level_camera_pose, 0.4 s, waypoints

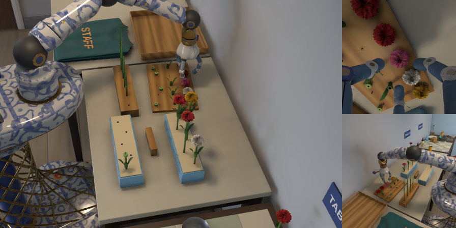R 114 1140 1356, 0 100 -1, 61 -1 -79, 51, tips 0 -34 146, 29 17 147, -29 17 147. Base. Camera 1225, 3 72 70, 100 -4 0
R528785589500600499561499421051t500500500i500500500m500500500 B500500500

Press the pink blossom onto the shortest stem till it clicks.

R528787589501600499561499421051
